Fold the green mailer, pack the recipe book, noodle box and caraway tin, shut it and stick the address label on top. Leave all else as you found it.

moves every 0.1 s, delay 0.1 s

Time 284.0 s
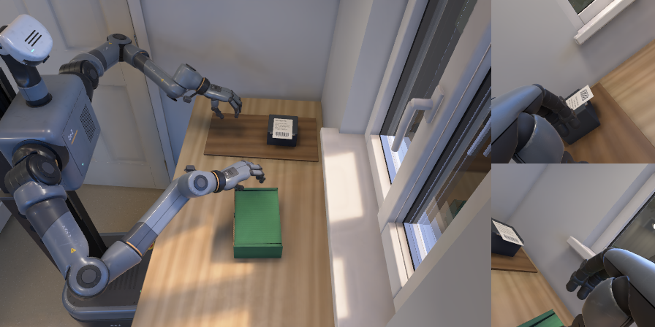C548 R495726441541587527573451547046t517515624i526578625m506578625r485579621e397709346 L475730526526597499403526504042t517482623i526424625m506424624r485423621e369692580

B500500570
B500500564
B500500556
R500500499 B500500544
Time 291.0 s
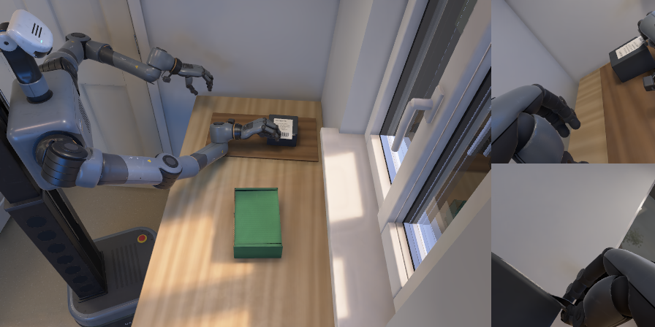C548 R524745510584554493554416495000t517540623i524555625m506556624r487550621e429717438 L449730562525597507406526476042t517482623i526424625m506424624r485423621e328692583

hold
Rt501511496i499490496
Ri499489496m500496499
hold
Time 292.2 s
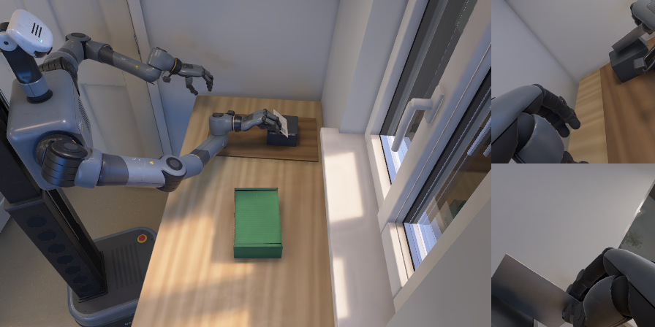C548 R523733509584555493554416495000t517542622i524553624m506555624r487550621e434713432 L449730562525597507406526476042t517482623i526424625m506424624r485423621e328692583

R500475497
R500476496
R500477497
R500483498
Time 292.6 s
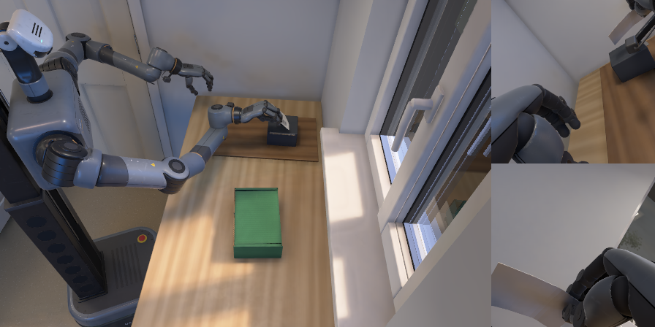C548 R523722508584554493554416495000t517542622i524554625m506555624r487550621e436711428 L449730562525597507406526476042t517482623i526424625m506424624r485423621e328692583

R500489499
R500495499
R500498499
hold
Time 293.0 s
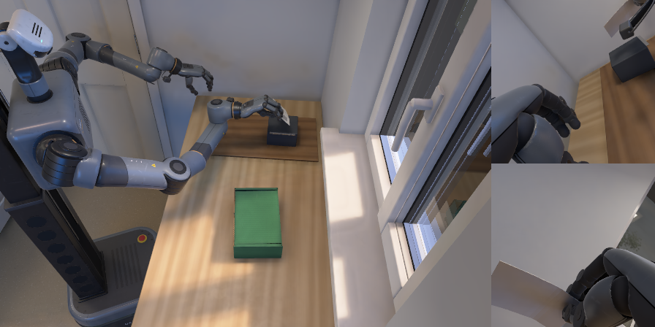C548 R523717508584554493554416496000t517542622i524554625m506555624r487550621e437710427 L449730562525597507406526476042t517482623i526424625m506424624r485423621e328692583

R500500500
B500500499
B500500493
B500500480
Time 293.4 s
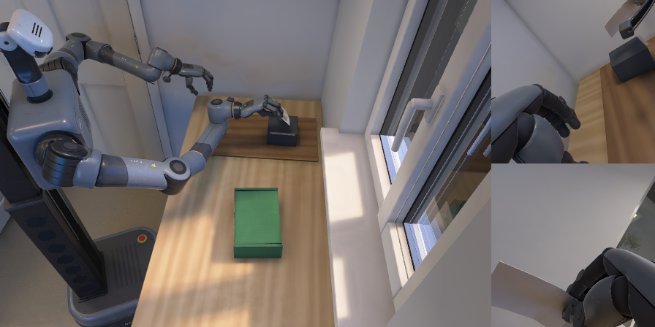C548 R523717507584554493554416495000t517542622i524554625m506555624r487550621e438710427 L449730562525597507406526477042t517482623i526424625m506424624r485423621e328692583

R500500498 B500500464
Re503497498 L502500498 B500500450
R502501497 B500500440
R501500498 L501499498 B500500433
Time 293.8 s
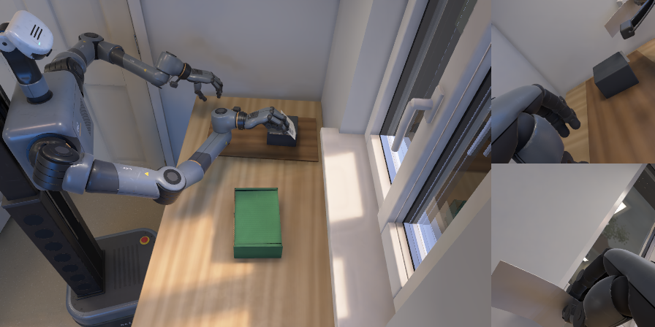C548 R528717485582554483553416489000t517542622i524554625m506555624r487550621e435709417 L461730548526597504404526488042t517482623i526424625m506424624r485423621e340693584

R500499499500501500500 L500499499 B500500429
B500500427
B500500428
B500500432
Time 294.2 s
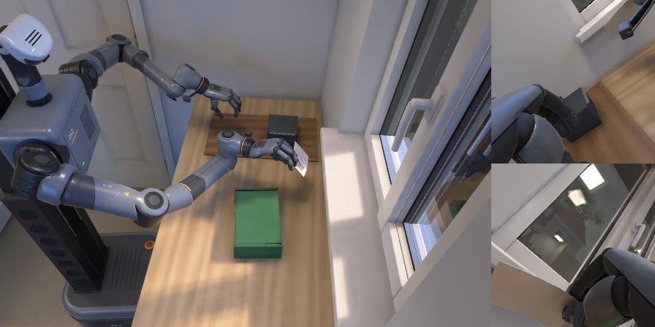C548 R531717443576554465549416478000t517542622i524554625m506555624r487550621e425709398 L478730519526597498404526508042t517482623i526424625m506424624r485423621e368693580

B500500439
B500500449
Rm500495497 B500500462
L499500502 B500500475
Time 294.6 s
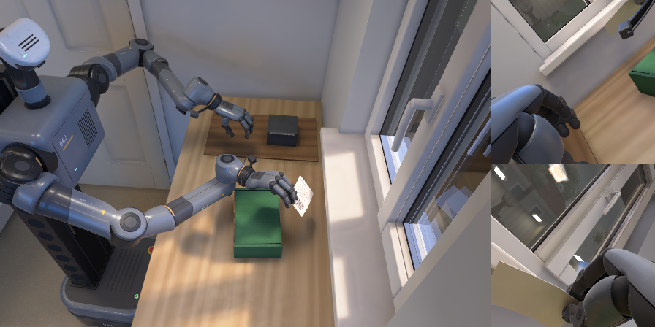C548 R526717408569554452545416469000t517542622i524554625m506555624r487550621e413709382 L488730493525597494407526525042t517482623i526424625m506424624r485423621e391693572

R500500502 B500500489
R500500503 L499500502
R500499503
hold
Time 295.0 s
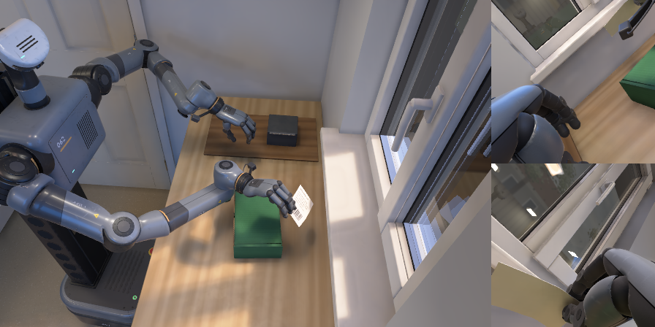C548 R524717403568554450544416468000t517542622i524554625m506555624r487550621e410709379 L489730488525597493408526528042t517482623i526424625m506424624r485423621e396693569

hold
hold
R490500505500492501500 L500498488503511504500
R480500510501483502500 L501497476505522509500
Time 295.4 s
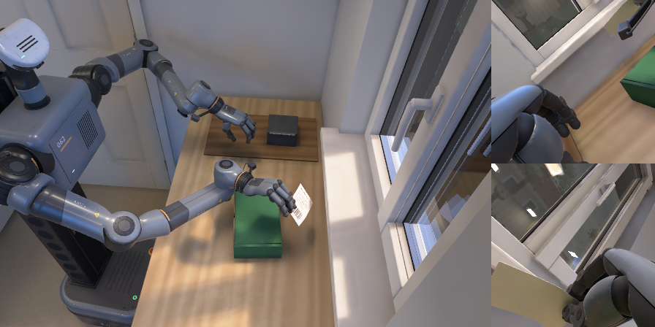C548 R524717404568554451544416469000t517542622i524554625m506555624r487550621e410709379 L488730488524597493408525530042t517482623i526424625m506424624r485423621e396693569

R475500509501480503500 L502495470506526510500
R475501509501480503500 L501495469506526510500
R476502511501480503500 L501495471506526510500
R477503512501480503500e481495467 L501496471506526510500
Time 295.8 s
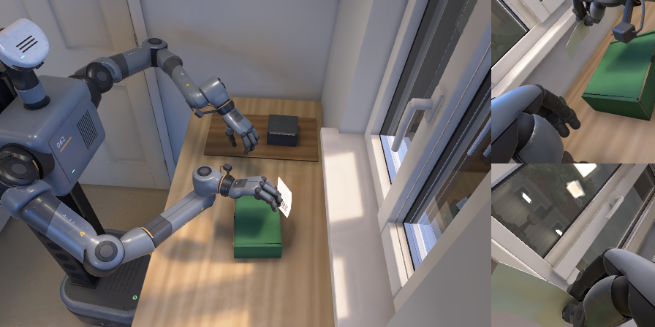C548 R514717410577558474555418482000t517542622i524554625m506555624r487550621e402711363 L488729475506600496425507565042t517482623i526424625m506424624r485423621e408688564

R477504512501480502500e481492469 L500497470506526510500
R478506511501481502500 L500497471506525510500
R482505508501485502500 L500497477505520508500
R488503505501490502500 L499497485503513505500
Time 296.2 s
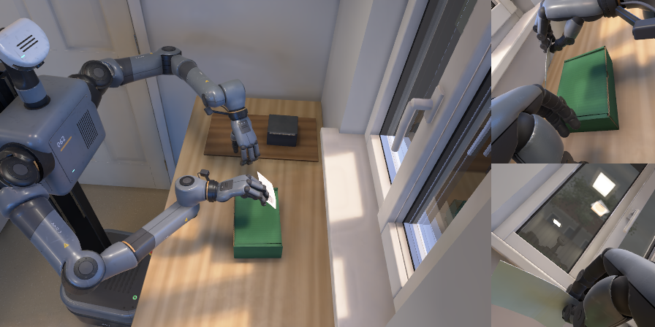C548 R504719416580560497560420498000t517542622i524554625m506555624r487550621e393709350 L488727463492599506455491589042t517482623i526424625m506424624r485423621e423689551

R495501503500495501500 L499499494501506502500
L500499499
R500500501 L500500501500500500500
L500500500
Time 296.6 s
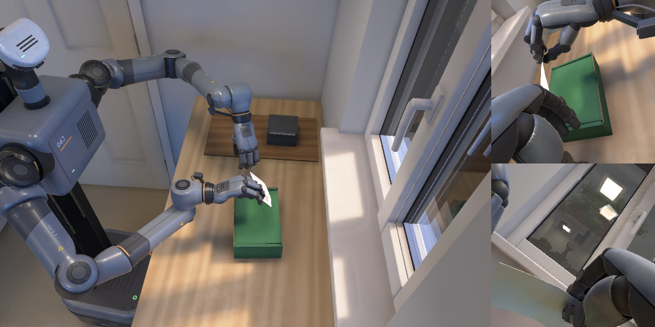C548 R502719417579561502561421502000t517542622i524554625m506555624r487550621e390708347 L487727461489599509463488592042t517482623i526424625m506424624r485423621e427689545

R500502500 L501501498
R499509501 L503503494
R498518501t503510497 L505505489
R498521497 L506506486
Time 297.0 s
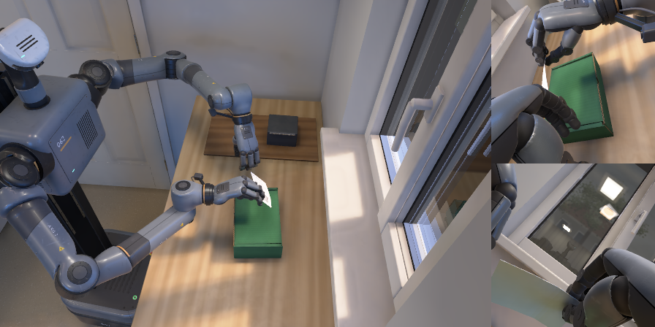C548 R502722417579561502561421502000t517542622i524554625m506555624r487550621e390709347 L488728459489599509463488592042t517482623i526424625m506424624r485423621e428690544

R499520492e495504498 L506507485
R499519489 L506506486
R498517487 L505506486
R496517487 L505506486
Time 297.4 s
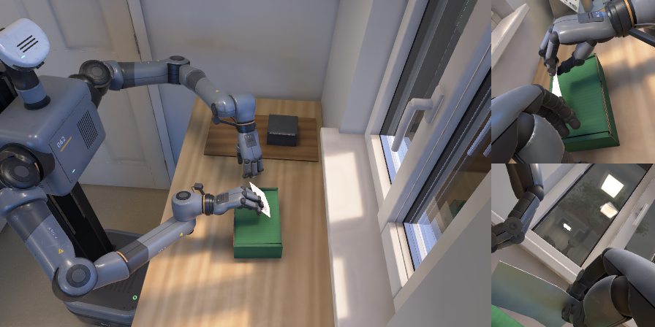C548 R501731414579561502561421502000t517542623i524554625m506555624r487550621e388712347 L491731452489599509463488592042t517482623i526424625m506424624r485423621e431691539

R494517488 L506506486
R492516489 L506507486
R490515490 L505507487
R493509495t503511496 L503503492
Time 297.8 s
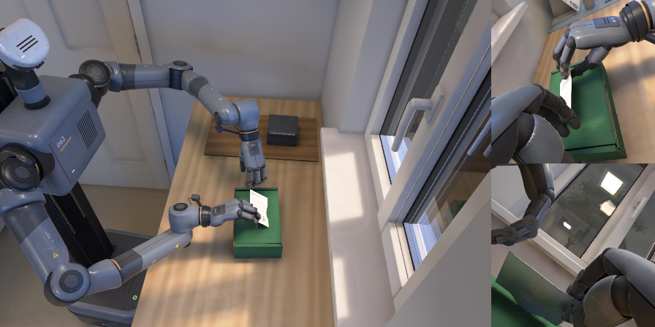C548 R498738409579561502561421502000t517541623i524554625m506555624r487550621e383714345 L493734446489599509463488592042t517482623i526424625m506424624r485423621e434693533

Rt503512495i499490496m500495498r500499500
L500500500
hold
hold
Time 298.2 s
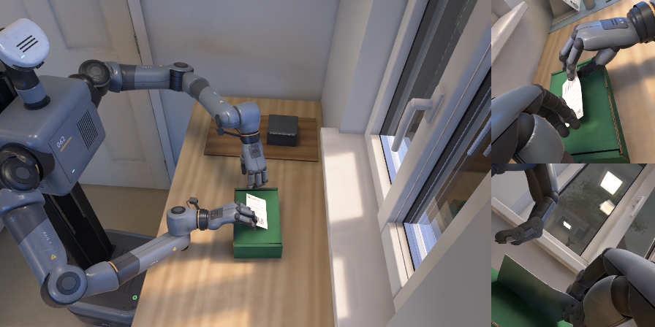C548 R497740408579561502561421502000t517542623i524553625m506554624r487549621e381715344 L494734445489599509463488592042t517482623i526424625m506424624r485423621e434693531

R500500499
L501500496
L503502489
L504504483
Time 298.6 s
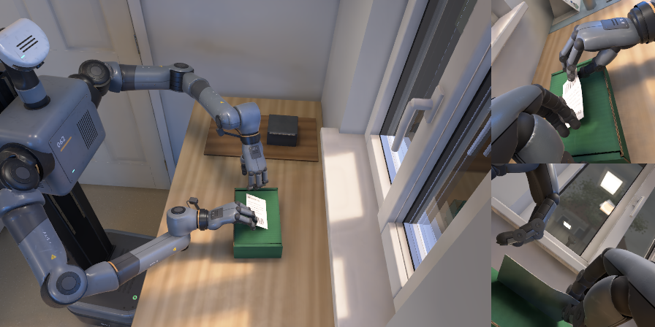C548 R497740408579561502561421502000t517541623i524553624m506554624r487549621e381715344 L494734443489599509463488592042t517482623i526424625m506424624r485423621e435694530

L504504481
L504506483
L503510487
L502514492
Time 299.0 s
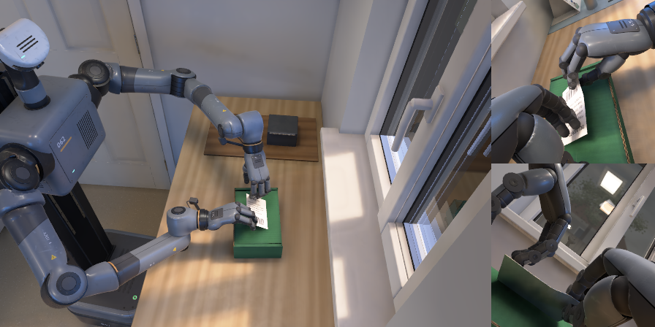C548 R497740408579561502561421502000t517541623i524553624m506554624r487549621e381715344 L496737436489599509463487592042t517482623i526424625m506424624r485423621e437694523

L501517496
L500517499
L500513501
L500507501
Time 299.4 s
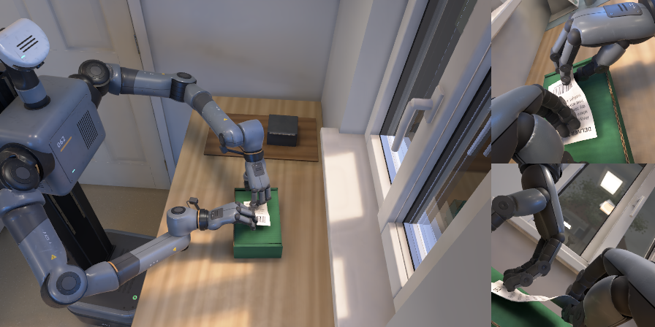C548 R497740408579561502561421502000t517541623i524553624m506554624r487549621e381715344 L496744434489599509463488592042t517482623i526424625m506424624r485423621e437697521

hold
Rt502512496i499491497
hold
hold
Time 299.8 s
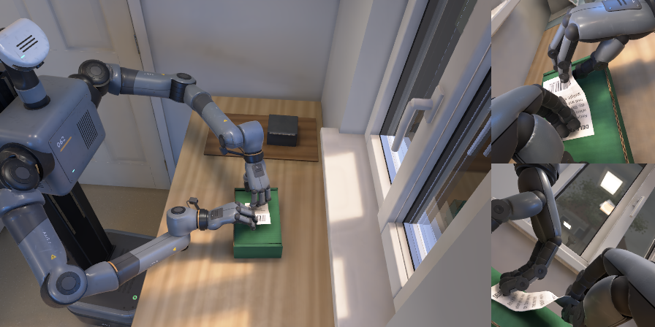C548 R497740408579561502561421502000t517541623i524553625m506554624r487549621e381715344 L496745434489599508463488592041t517482623i526424625m506424624r485423621e436698521

L500502500
L500503500
L499505500m500500501
hold
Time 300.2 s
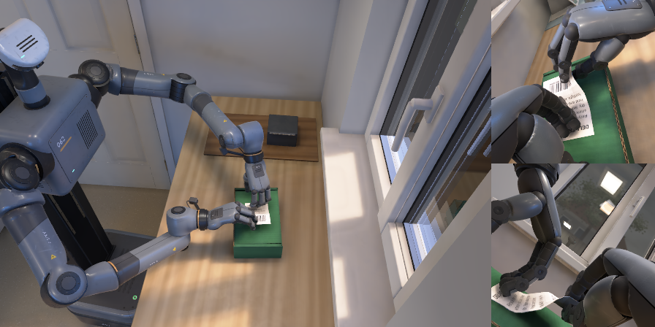C548 R497740408579561502561421502000t517541623i524553625m506554624r487549621e381715344 L497745434489599508463488592041t517482623i526425625m506425624r485423621e436698521

L500505501m500499501
Li500499500
hold
hold
R501499500t501506498i500496498m500498499 L499506501m500498502
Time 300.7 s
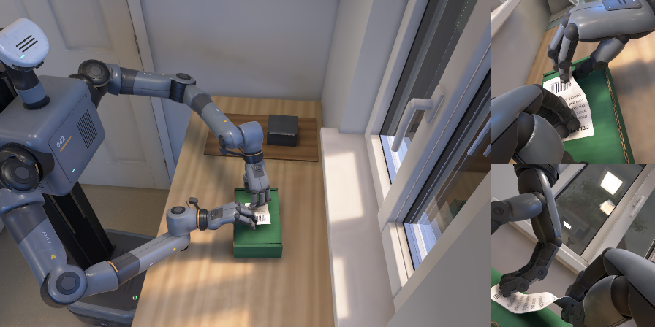C548 R497740408579561502561421502000t517541623i524553625m506554624r487549621e382715344 L497745434490599508463489592041t516483623i526425625m506425624r485423621e436698521

R501498500t500499500i500499500m500499500
R500498499i500501500m500501500r500501500 L500507501m500497502
R500498499t500499500i500502500m500502500r500502500
R500498500t500499500i500503500m500503500r500503500 Lm500496502
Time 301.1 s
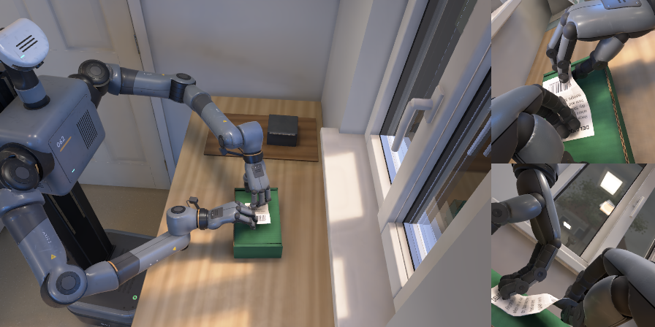C548 R497739408579561502561421502000t517539623i524553625m506555624r487549621e382715344 L497745434490599508463489592041t516483623i526425625m506426624r485423621e436698521

R501498500t500498500i500504500m500503500r500504500
Rt499491500i501510500m500508500r499513501 Lm500495502
R501499500t499483499i501513500m500512500r498518501
R501498500t499475499i502518500m500512500r498520500
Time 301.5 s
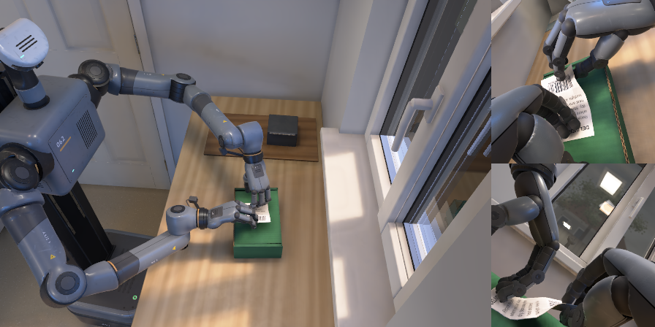C548 R497738408579561502561421502006t518536624i524558625m506559624r487555621e382714344 L497745434490599508463489592041t516483623i526425625m506426624r485423621e436699521

R501498499t499477498m500512500r499511499 Lm500494502
R500500496t500483498r499508499e500495496
R500501493 L499507501m500493503
R501500490t498497499
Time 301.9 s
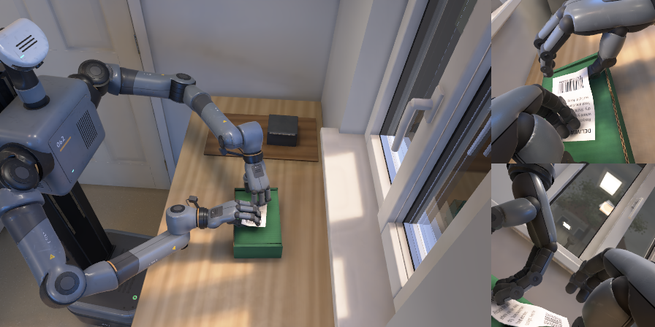C548 R497737408579561502561421502048t518510622i526575625m506574624r485573621e382713343 L497745434490599508463489592041t516483623i526424625m506426624r485423621e436699521

R500500489t496500500
R500500488t495503500
R501500487t494505500
R501500487t493506500 L501509503
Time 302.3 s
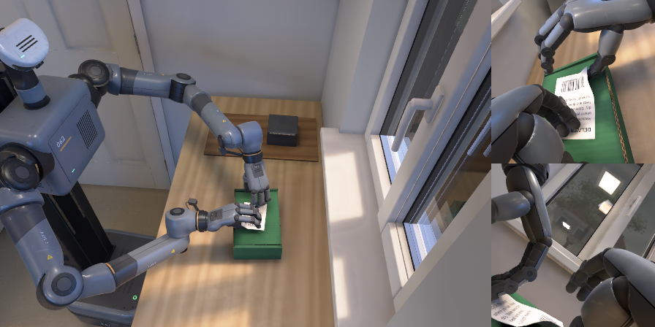C548 R497737404579561502561421501049t521509622i526576625m506576624r485576621e380712341 L496745434490599507463490592043t516483623i526424625m506421625r485423621e436699521

R501500489t492506500
R501501492t492506500 L501509504m500500501
R501501497500499501500 Lm500500501
Rt499503501 Lm500500501
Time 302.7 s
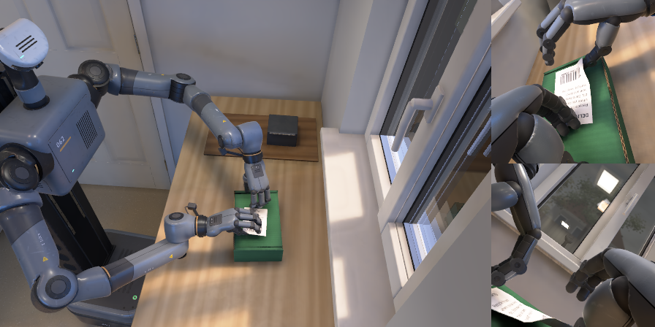C548 R497737400579561502561421501043t514516622i526576625m506576624r485576621e379711340 L496745433491599507463490592043t516483623i526424625m506421625r485423621e436699521

Rt501502501 Lm500500501
R501501502t502501501 Lm500501501
Rt503501501
Lm500502501
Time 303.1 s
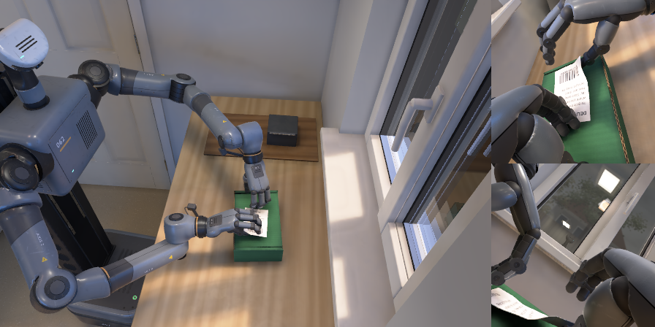C548 R497737400579561502561421502040t513519623i526576625m506576624r485576621e379711340 L496745433490599507463490592043t516483623i526424625m506422625r485423621e436699521

Rt502500500
Rt502499500 Lm500503501
hold
R501501500t502499500
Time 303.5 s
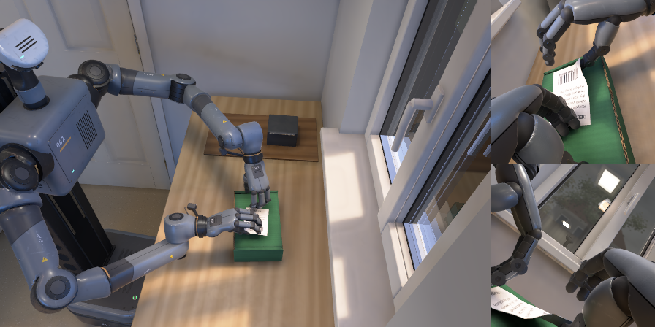C548 R497737400579562503561421502040t516519624i526576625m506576624r485576621e379711340 L496745433490599507463490592043t516483623i526424625m506422625r485423621e436699521

Rt501499500 Lm500504501
hold
Rt500499500
L500503504m500505500
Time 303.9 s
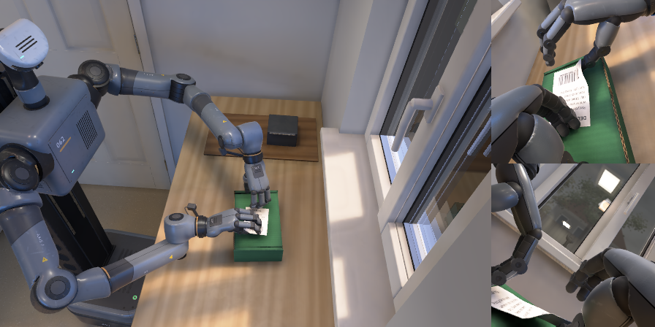C548 R497737400579562503561421502041t517518624i526576625m506576624r485576621e379711340 L496745433490599507463490592043t516483623i526424625m506422625r485423621e436699521

L500493503
L500488497
R500500502 L500490488501500501500m500499499
R500500503 L499495483m500497499
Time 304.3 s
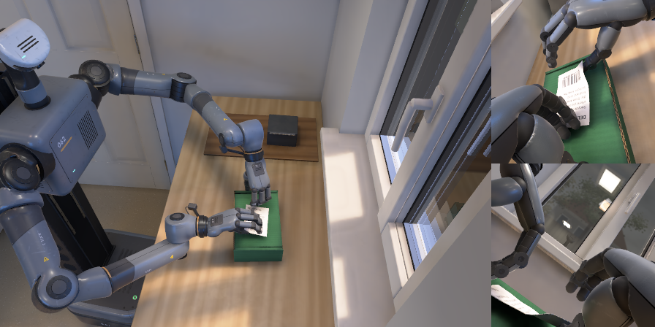C548 R497738401579562503562421502042t517517624i526576625m506576624r485576621e379711340 L497743434489599508463488592040t516483623i526424625m506427625r485423621e437697520

L498498481501500501500
R501501502t499500499 L499503484
R500501503 L500510490501499500500
R500500504t499500500 L500512496
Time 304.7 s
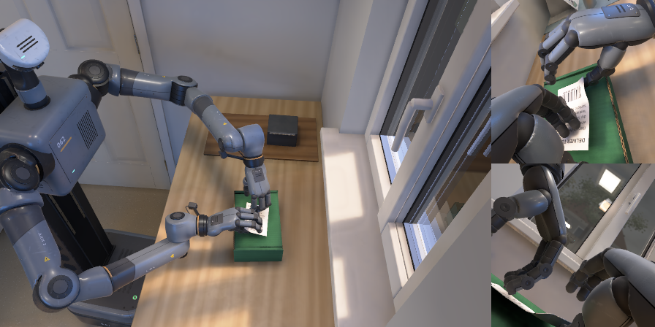C548 R497738401579562503562421502042t517517624i526576625m506576624r485576621e379712341 L496742426488599510463486592042t516483623i526424625m506424624r485423621e438697514

R500500504 L499510500
L499506500
L499505501m500499501
hold
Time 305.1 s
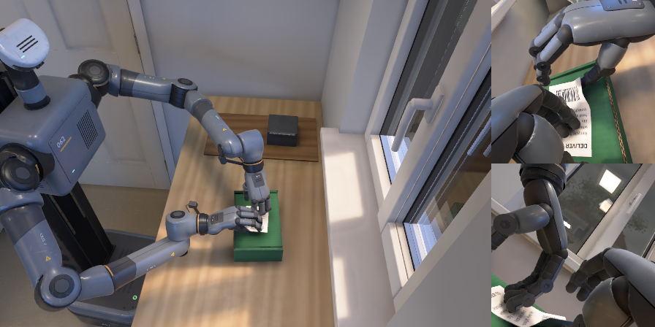C548 R497738403579562503562421502042t516517624i526576625m506576624r485576621e380712341 L496745425488599510462486592041t516483623i526424625m506425624r485424621e438698512

R501501500
hold
Rt501500500 Lm500498502
L499506501
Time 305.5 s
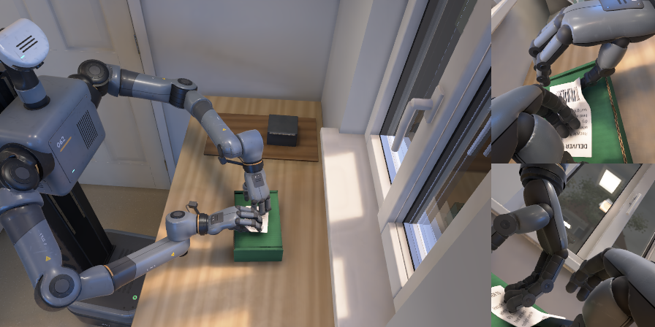C548 R497738403579562503562421502042t516517624i526576625m506576624r485576621e380712341 L496745425489599510462487592041t516483623i526424625m506425624r485424621e438698513

Lm500497502
L499507501
Lr500500499
Lm500496502
